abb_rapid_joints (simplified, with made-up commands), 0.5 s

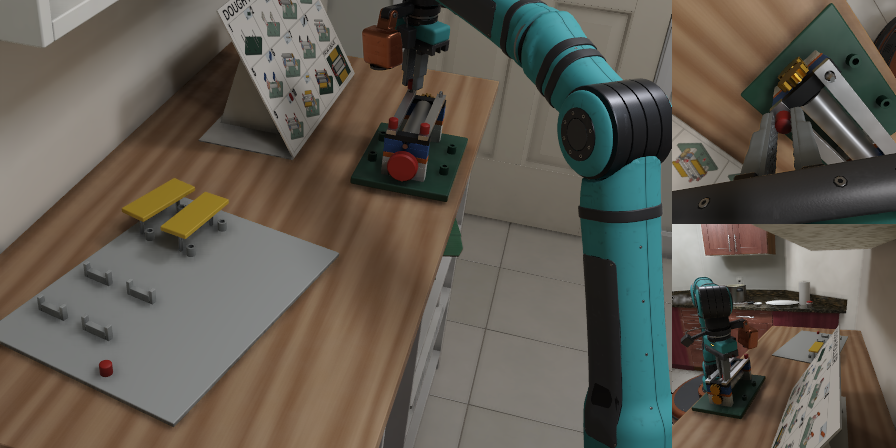R joints 38 19 71 0 90 -111, 676 -488 133, 0 0 -100, -96 29 0, 15. Camera 91 934 807, 38 -74 -55, -87 -49 6
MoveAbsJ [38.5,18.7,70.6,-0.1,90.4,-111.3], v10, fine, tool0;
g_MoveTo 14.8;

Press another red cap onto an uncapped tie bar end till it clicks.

MoveAbsJ [38.5,18.7,73.2,-0.1,87.9,-111.3], v30, fine, tool0;
g_MoveTo 0.4;
